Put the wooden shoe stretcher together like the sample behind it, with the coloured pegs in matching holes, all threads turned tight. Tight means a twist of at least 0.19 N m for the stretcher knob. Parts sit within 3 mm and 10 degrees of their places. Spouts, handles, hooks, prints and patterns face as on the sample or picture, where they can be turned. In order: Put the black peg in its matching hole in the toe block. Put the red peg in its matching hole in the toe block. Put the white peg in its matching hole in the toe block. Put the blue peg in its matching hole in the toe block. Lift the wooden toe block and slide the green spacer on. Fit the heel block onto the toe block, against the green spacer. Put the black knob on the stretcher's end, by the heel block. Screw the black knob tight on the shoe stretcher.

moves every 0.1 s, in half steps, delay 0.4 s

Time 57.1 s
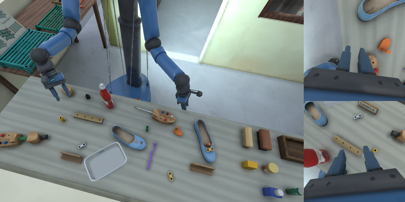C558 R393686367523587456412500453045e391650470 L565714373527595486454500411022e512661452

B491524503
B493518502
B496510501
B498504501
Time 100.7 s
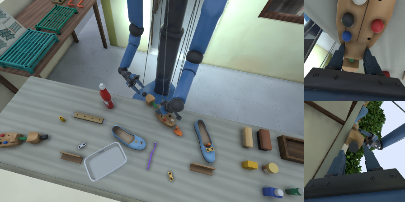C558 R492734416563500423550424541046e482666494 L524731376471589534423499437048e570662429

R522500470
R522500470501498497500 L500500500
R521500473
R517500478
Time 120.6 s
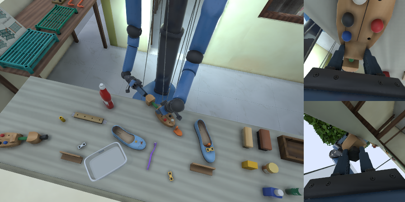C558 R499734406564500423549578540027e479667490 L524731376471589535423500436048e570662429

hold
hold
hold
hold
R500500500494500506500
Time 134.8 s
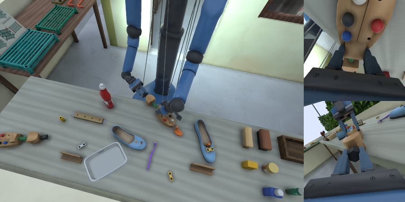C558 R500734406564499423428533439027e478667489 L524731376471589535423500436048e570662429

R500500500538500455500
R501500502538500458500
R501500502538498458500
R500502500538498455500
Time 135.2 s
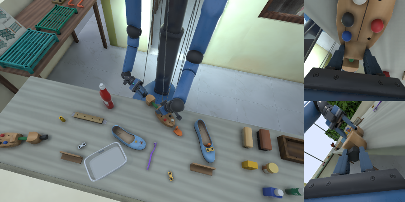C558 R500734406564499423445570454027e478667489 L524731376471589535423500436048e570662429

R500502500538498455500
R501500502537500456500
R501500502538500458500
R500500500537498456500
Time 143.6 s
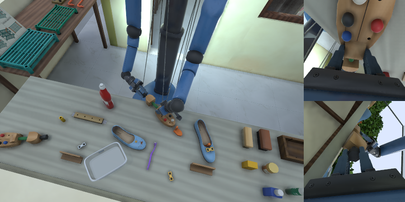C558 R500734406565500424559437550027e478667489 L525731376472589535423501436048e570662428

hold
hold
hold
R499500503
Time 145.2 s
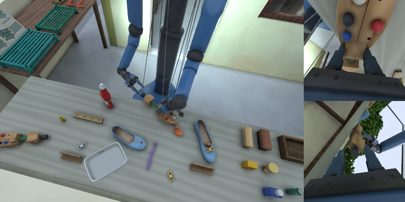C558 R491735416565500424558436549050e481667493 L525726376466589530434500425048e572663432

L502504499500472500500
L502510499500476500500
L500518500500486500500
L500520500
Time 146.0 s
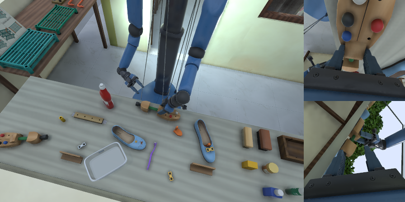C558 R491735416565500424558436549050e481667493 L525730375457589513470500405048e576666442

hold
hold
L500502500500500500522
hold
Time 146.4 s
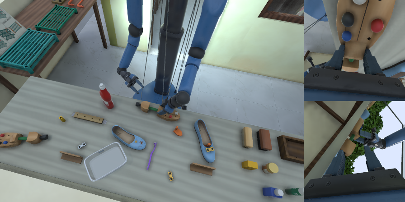C558 R491735416565500424558436549050e481667493 L525731375457589513470500405048e576666442

hold
L500500500
L500496500
R500500500 L502484499
L506470499
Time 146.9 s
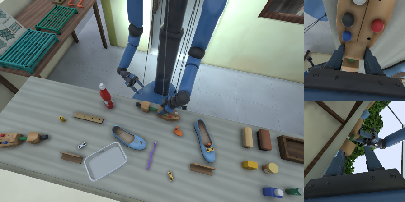C558 R491734416565500424558436549050e481666493 L525731375457589513470500405058e576666442

L509452499
L509438499
L510434496
L510438496
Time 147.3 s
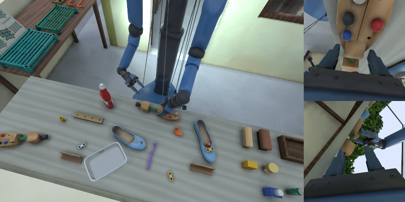C558 R491735416565500424558436549050e481667493 L525730375457589513470500405070e576666442

L506452499502500499500
L503468498
L502484499
hold
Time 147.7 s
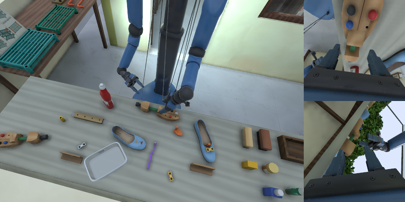C558 R491734416565500424558436549050e481667493 L527717375457589513470499405070e577666443

hold
hold
hold
hold
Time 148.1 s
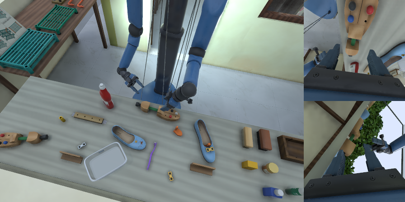C558 R491735416565500424558436549050e481667493 L528709374457589513470500405070e577666442

hold
L500498500
hold
hold
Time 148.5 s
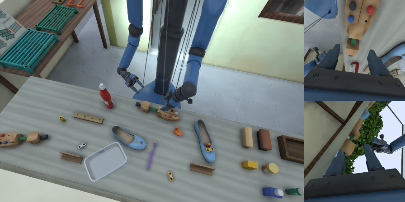C558 R491734416565500424558436549050e481667493 L528709374457589514470500405070e577666442

hold
L500500500
hold
hold
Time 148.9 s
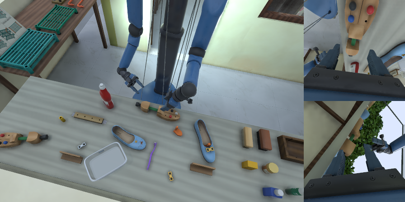C558 R491735416565500424558436549050e481667493 L528709374457589514470500405070e577666442

done
